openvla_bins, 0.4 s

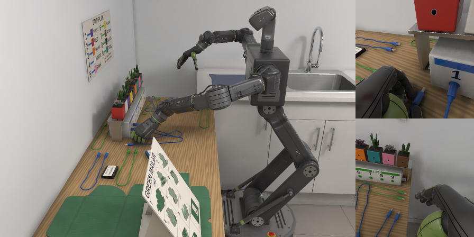R 60 -313 2062, -13 99 1, -94 -13 30, 96, tips 15 -12 123, 21 106 124, 4 106 125, -13 107 122, -28 104 102. L -190 105 1630, -28 69 67, 74 -28 60, 9, tips 17 -28 105, 19 -59 105, 6 -44 71, -10 -40 63, -21 -39 57. Base. Camera 764, -1 -91 -41

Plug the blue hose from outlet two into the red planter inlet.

128 128 128 128 128 128 255 128 128 128 128 128 128 128 128 128 128 128 128 128 128 128 132 131 120 128 128 128 21 129 129 129 127 122 130 128 128 131 128 128 131 127 128 131 128 128 128
